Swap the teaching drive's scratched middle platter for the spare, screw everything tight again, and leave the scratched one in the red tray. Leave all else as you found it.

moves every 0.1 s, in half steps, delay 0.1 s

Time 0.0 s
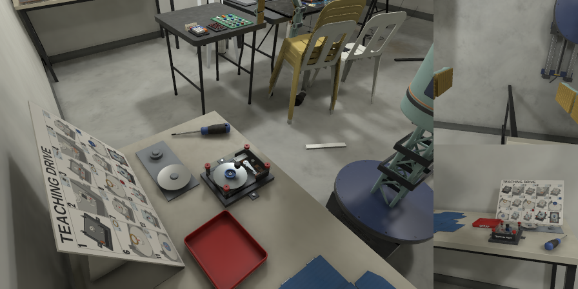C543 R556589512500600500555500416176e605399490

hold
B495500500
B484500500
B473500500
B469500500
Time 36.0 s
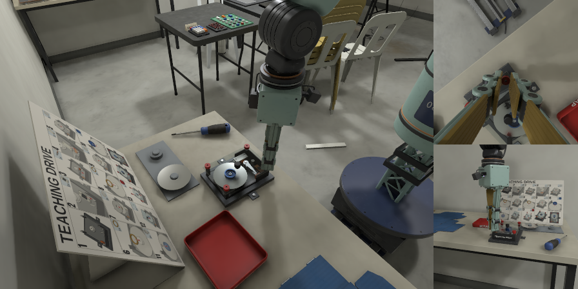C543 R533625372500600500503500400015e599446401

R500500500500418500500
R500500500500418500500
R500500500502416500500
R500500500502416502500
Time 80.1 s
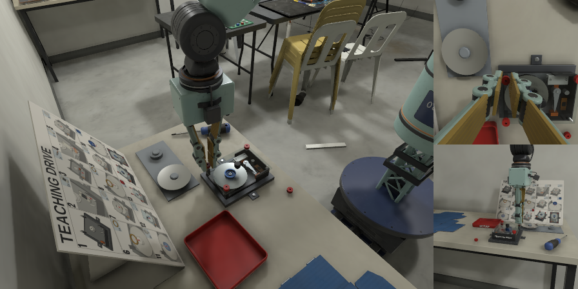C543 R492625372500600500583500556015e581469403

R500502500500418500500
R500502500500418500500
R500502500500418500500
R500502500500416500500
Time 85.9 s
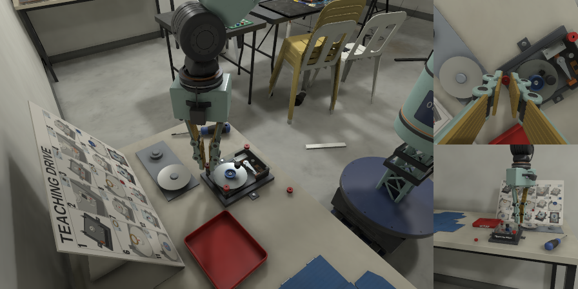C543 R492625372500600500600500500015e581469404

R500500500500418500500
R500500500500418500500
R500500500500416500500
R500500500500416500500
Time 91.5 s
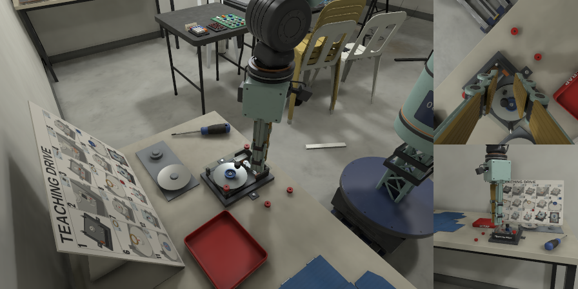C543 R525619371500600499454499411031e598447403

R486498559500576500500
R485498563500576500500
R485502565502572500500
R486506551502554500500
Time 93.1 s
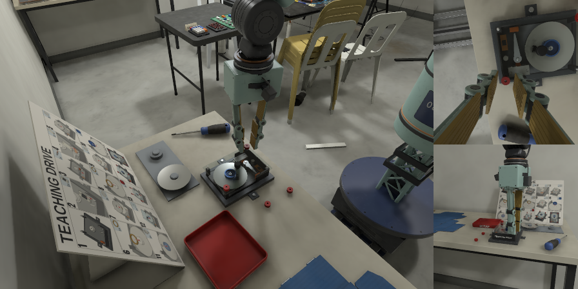C543 R520625390500600500405500470031e592449413

hold
hold
hold
R500500500
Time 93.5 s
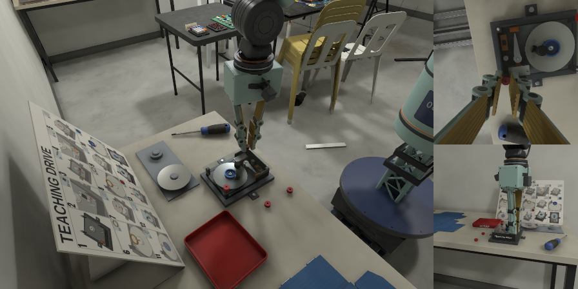C543 R520625391500600500405500470015e592449413

hold
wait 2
R500500500500466500500
R500500500500432500500
R500500500500420500500
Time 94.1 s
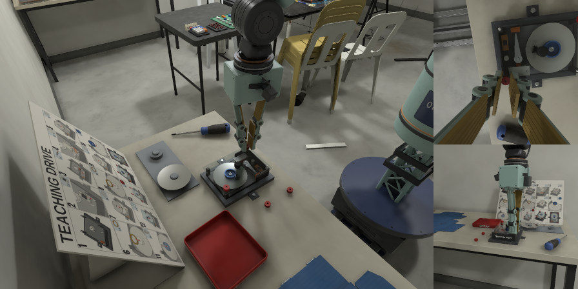C543 R520625391500600500411500455015e592449413

R500500500500420500500
R500500500500418500500
R500500500500418500500
R500500500500418500500
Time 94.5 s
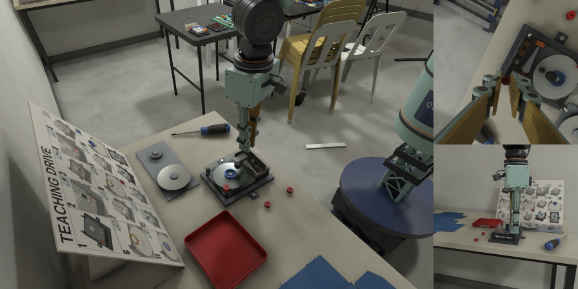C543 R520625391500600500452500412015e592449413

R500500500500418500500
R500500500500418500500
R500500500500418500500
R500500500500420500500
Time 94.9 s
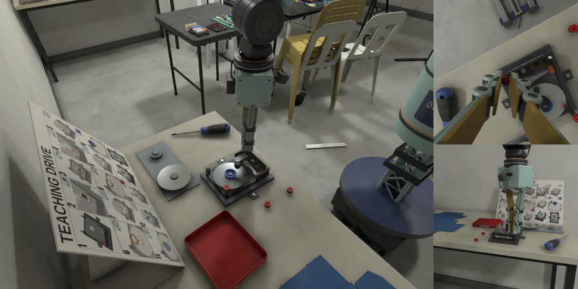C543 R521625391500600500519500402015e592449413

R500500500500420500500
R500500500500418500500
R500500500500418500500
R500500500500418500500
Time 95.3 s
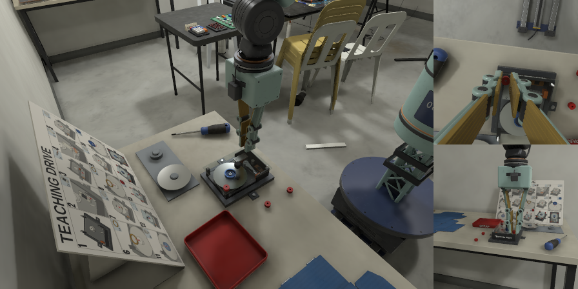C543 R520625391500600500571500430015e592449413

R500500498500418500500
R500500498500418500500
R500500498500418500500
R500500500500418500500
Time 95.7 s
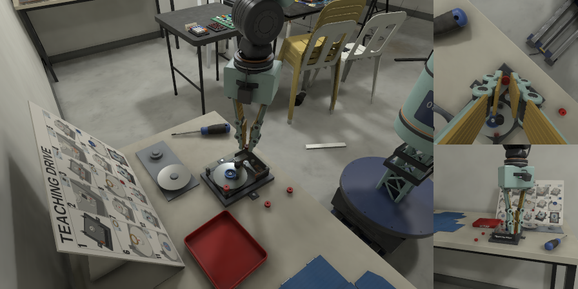C543 R520625391500600500597500476015e592449413

R500500500500418500500
R500500500500420500500
R500500498500420500500
R500500498500418500500
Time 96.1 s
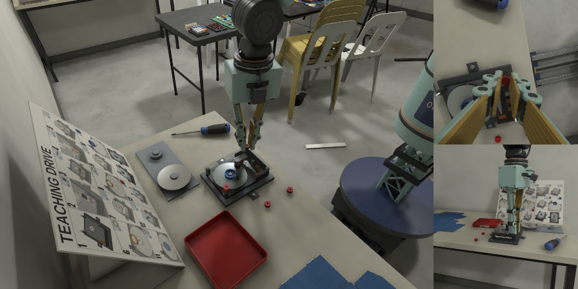C543 R520625391500600500594500535015e592449413

R500500498500418500500
R500500500500418500500
R500500500500418500500
R500500500500420500500
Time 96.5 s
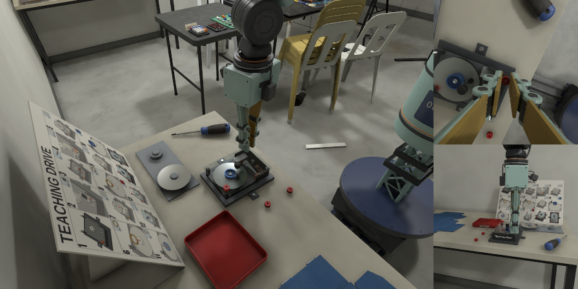C543 R520625391500600500556500583015e592449413

R500500498500420500500
R502500498500418500500
R502500500500430500500
R500500500500462500500
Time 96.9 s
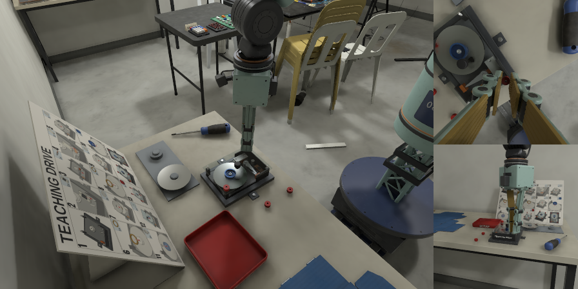C543 R520625391500600500495500600015e592449413

hold
hold
R502500500500500500510
R502500500500500500508
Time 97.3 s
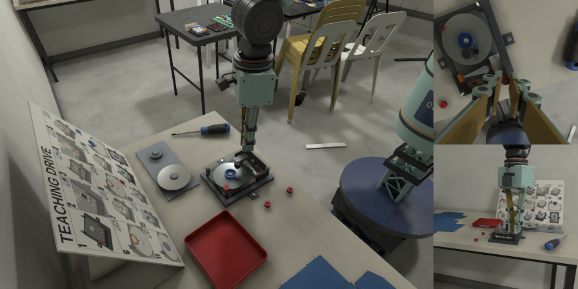C543 R520625391500600500490500599015e592449413

hold
hold
R498500500500502500500
R498500500500528500500
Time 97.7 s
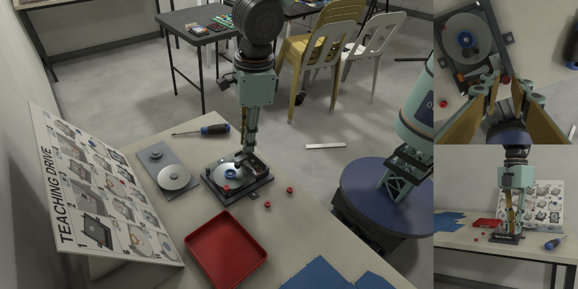C543 R521625391500600500490500600023e592449413

R500500500500560500500
R500500500500580500500
R500500500500584500500
R500500500500584500500
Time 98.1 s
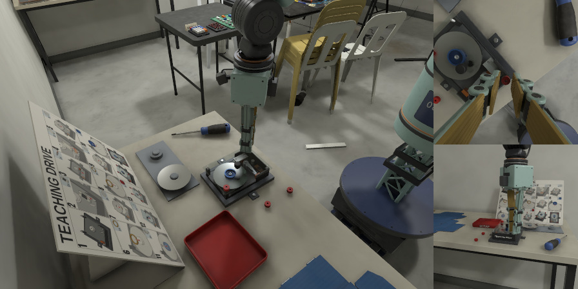C543 R520625391500600500548500588023e592449413

R500500500500584500500
R500500500500584500500
R500500500500582500500
R500500500500582500500
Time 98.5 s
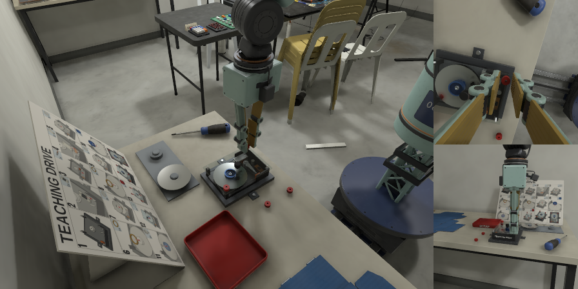C543 R520625391500600500586500550023e592449413

R500500500500584500500
R500500500500584500500
R500500500500584500500
R500500500500582500500
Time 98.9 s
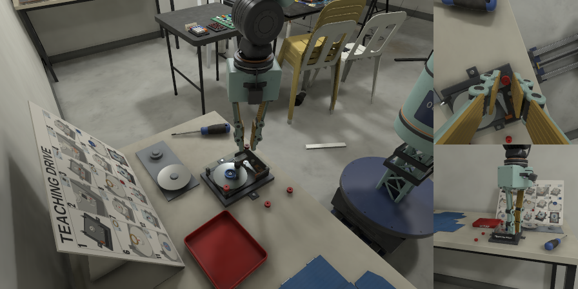C543 R520625391500600500598500483023e592449413

R500500500500582500500
R500500500500584500500
R500500500500584500500
R500500500500582500500
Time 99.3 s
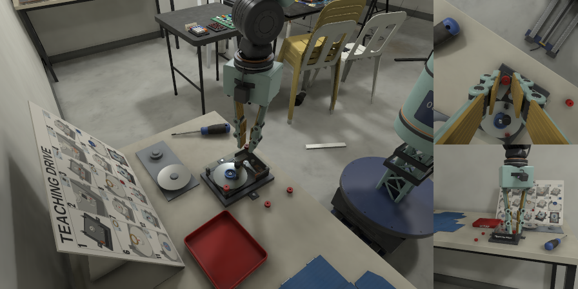C543 R520625391500600500570500429023e592449413

R500500500500582500500
R500500498500584500500
R500500500500584500500
R500500500500582500500
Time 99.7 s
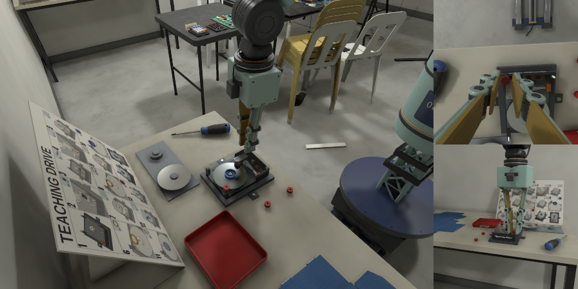C543 R520625390500600500523500403023e592449413

R500500500498584500500
R500500500498584500500
R500500500500584500500
R500500500500582500500
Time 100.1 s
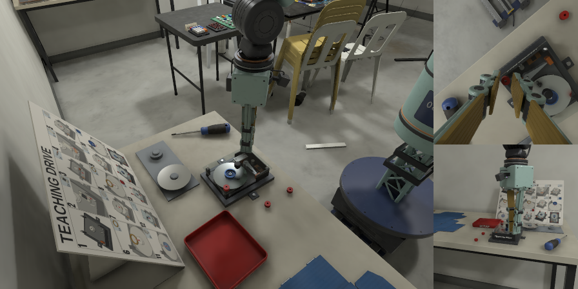C543 R520625391500600500462500407023e592449413

R500500500500582500500
R500500500500584500500
R500500500500584500500
R500500500500584500500
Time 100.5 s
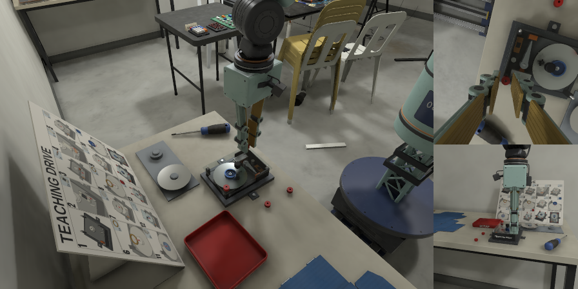C543 R520625390500600500415500447023e592449413

R500500500500582500500
R500500500500582500500
R500500500500584500500
R500500500498584500500
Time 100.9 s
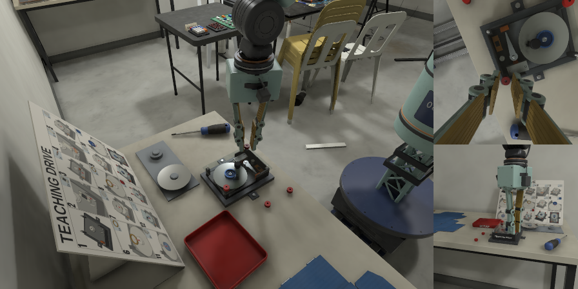C543 R520625391500600500400500506023e592449413

R500500500498582500500
R500500500500582500500
R500500500500584500500
R500500500500584500500
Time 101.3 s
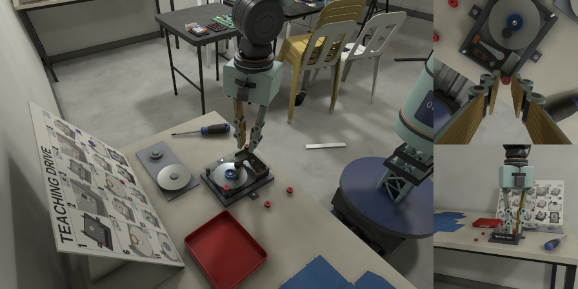C543 R521625391500600500427500569023e592449413

R500500500500578500485
R500500498500548500500
R500500500500516500500
R500500500500502500500
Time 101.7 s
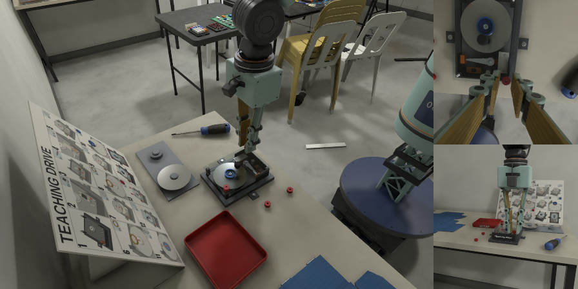C543 R520625391500600500450500587015e592449413

hold
hold
R500498500500494500500
R500498500500464500500
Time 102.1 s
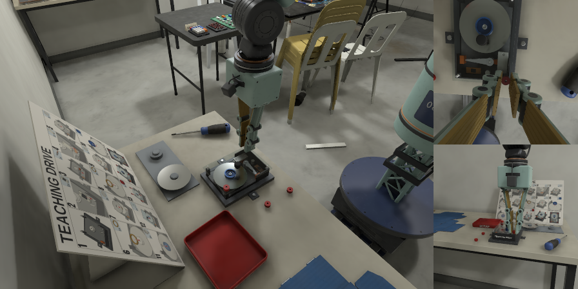C543 R520625391500600500449500586015e592449413

R500498500500434500500
R500498500500420500500
R500498500500418500500
R500498500500416500500
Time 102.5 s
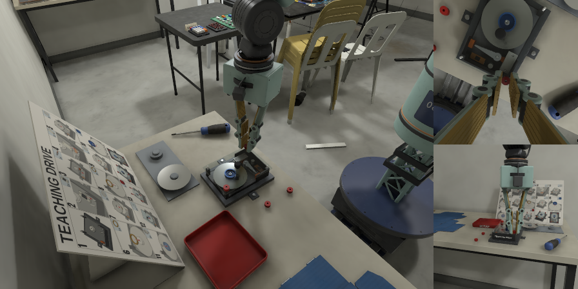C543 R520625391500600500412500547015e592449413

R500498500500416500500
R500500500500416500500
R500500500500416500500
R500500500500418500500
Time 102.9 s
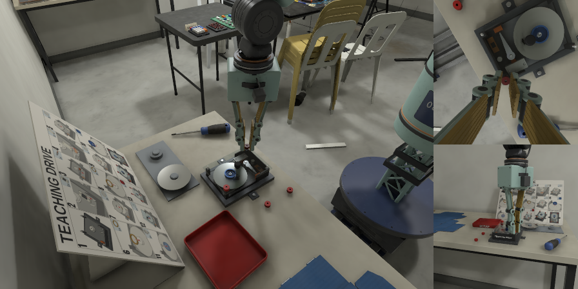C543 R520625391500600500401500487015e592449413

R500500500500418500500
R500500500500416500500
R500500500500416500500
R500500500500418500500
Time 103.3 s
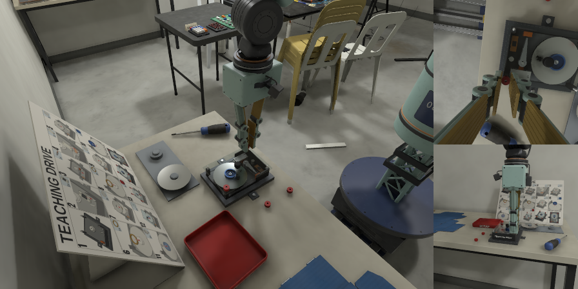C543 R520625391500600500427500432015e592449413

R500500500500418500500
R500500500500416502500
R500500500500416502500
R500500500500416500500
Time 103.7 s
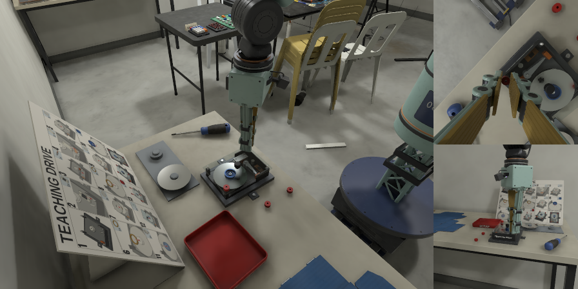C543 R520625391500600500480500402015e592449413

R500500500500418500500
R500500500500418500500
R500500500500416502500
R500500500500416500500
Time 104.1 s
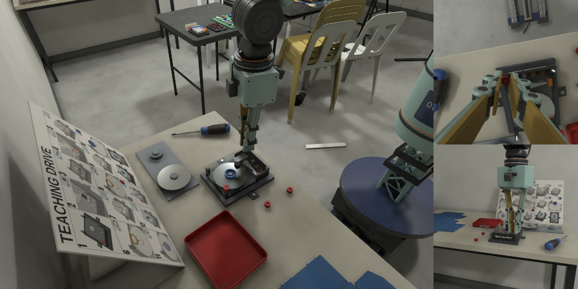C543 R520625391500600499548499412015e592449413

R500500500502416500500
R500500500502416500500
R500500500500418500500
R500500500500418500500
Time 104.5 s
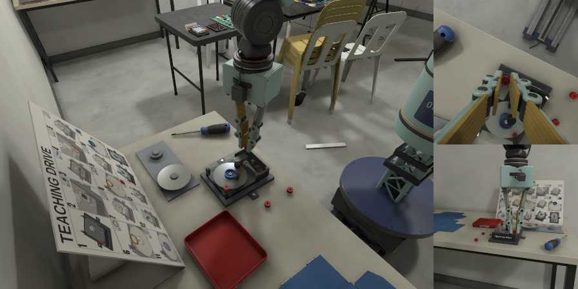C543 R520625391500600500590500456015e592449413

R500500500500416502500
R500500500500416500500
R500500500500418500500
R500500500500416500500
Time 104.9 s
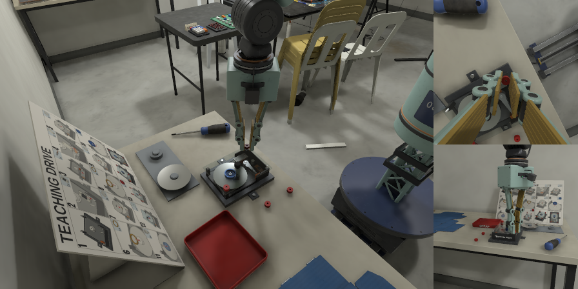C543 R520625391500600500600500509015e592449413

R500500500500416500500
R500500500500416500500
R500500500500418502500
R500500500500418502500
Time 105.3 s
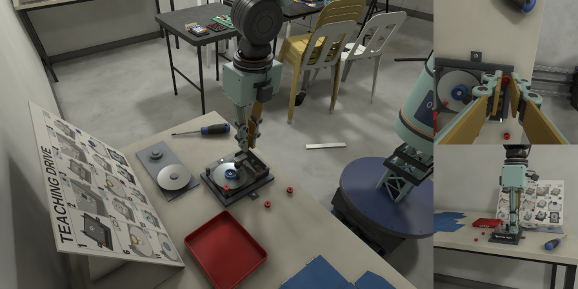C543 R520625391500600500576500565015e592449413

R500500500500416500500
R500500500500416500500
R500500500500418500500
R500500500500416500500
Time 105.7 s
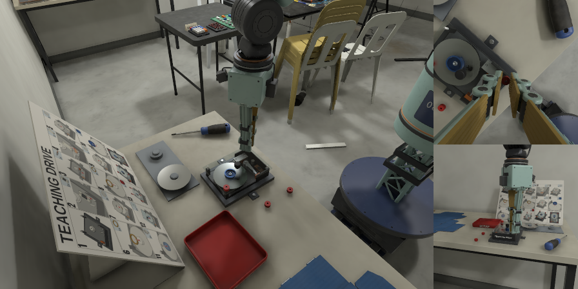C543 R520625391500600500524500597015e592449413

R500500500500426500500
R500500500500458500500
hold
hold
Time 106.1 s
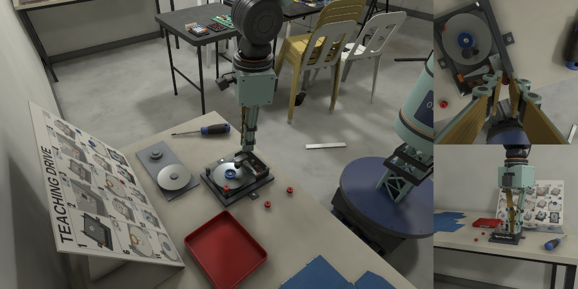C543 R520625391500600500490500599015e592449413

R500500500500500500510
R500500500500500500508
hold
hold
hold
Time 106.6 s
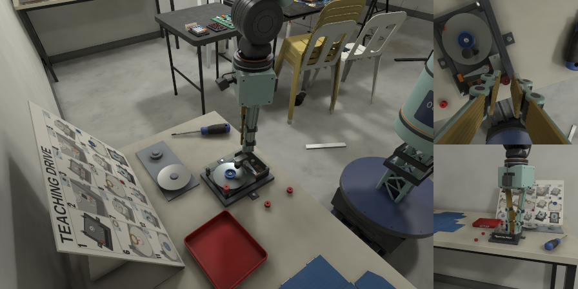C543 R520625391500600500490500599023e592449413

R500500500500524500500
R500500500500558500500
R500500500500580500500
R500500500500584500500
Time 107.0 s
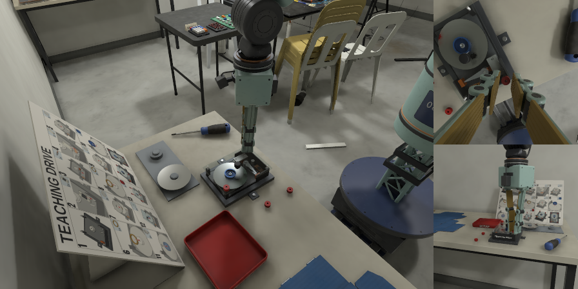C543 R520625391500600500517500598023e592449413

R500500500500584500500
R500500500500584500500
R500500500500584500500
R500500500500582500500
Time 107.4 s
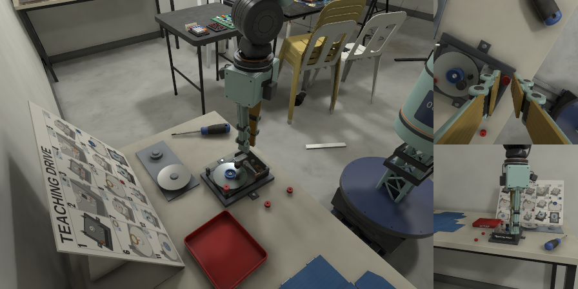C543 R520625391500600500572500570023e592449413

R500500500500582500500
R500500500500582500500
R500500500500584500500
R500500498500584500500
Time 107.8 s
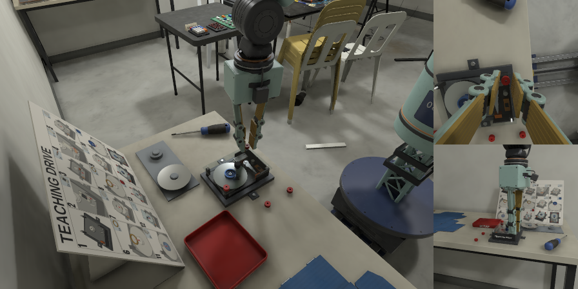C543 R520625391500600500599500515023e592449413

R500500498500584500500
R500500500500584500500
R500500502500582500500
R500500500500582500500
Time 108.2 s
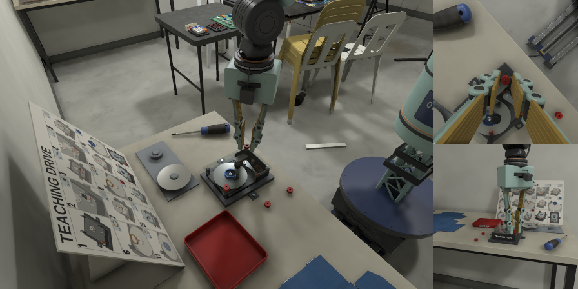C543 R521625391499600500585500448023e592449413

R500500500500584498500
R500500500500584498500
R500500500500582500500
R500500500500582500500
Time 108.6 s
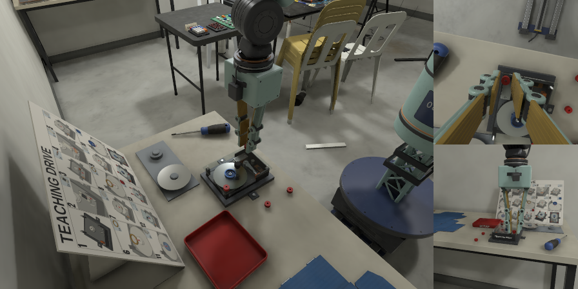C543 R520625391500600500546500411023e592449413

R500500500500582500500
R500500500500584500500
R502498500500584500500
R500498500500584500500
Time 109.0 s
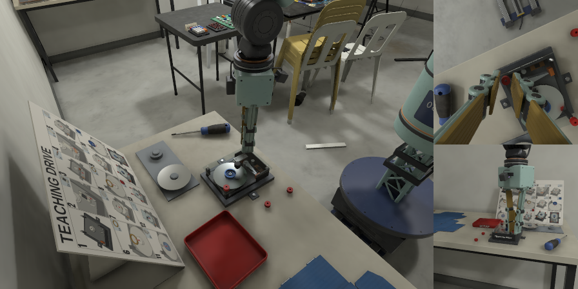C543 R521625391500600500486500401023e592449413

R500500500500582500500
R500502500500582500500
R500502500500584500500
R500500500500584500500
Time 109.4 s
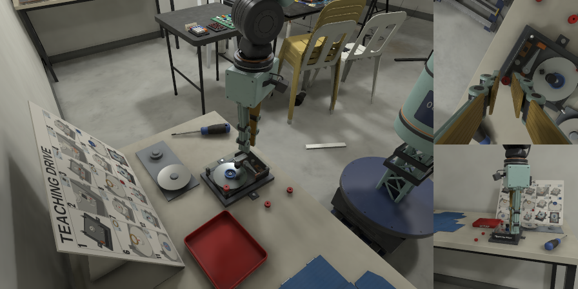C543 R521625391500600500431500427023e592449413

R500498500500582500500
R500498500500582500500
R500500500500584500500
R500502500500584500500
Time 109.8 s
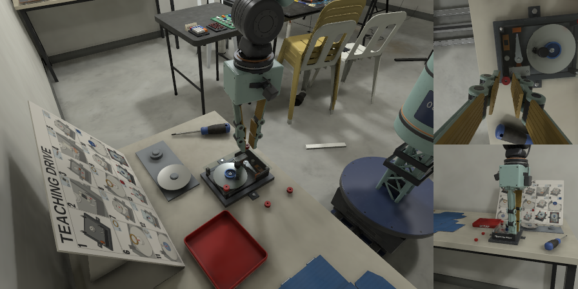C543 R520625391500600500402500481023e592449413

R500500500500582500500
R500500500500582500500
R500500500500584500500
R500500500500584500500
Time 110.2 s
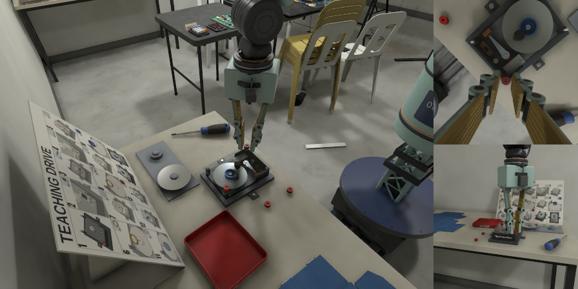C543 R521625391500600500409500541023e592449413

R500500500500582500500
R500500500500578500485
R500500500500552500500
hold
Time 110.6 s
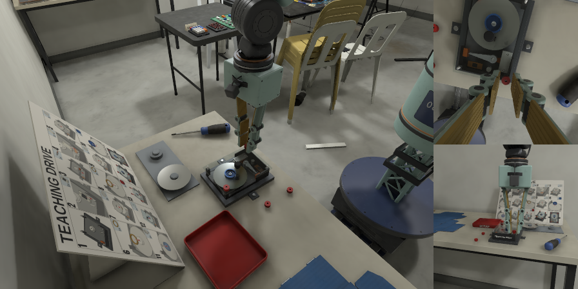C543 R520625391500600500447500585021e592449413

R500500500500502500500
R500500500500496500500
R500498500500468500500
R500498500500436500500
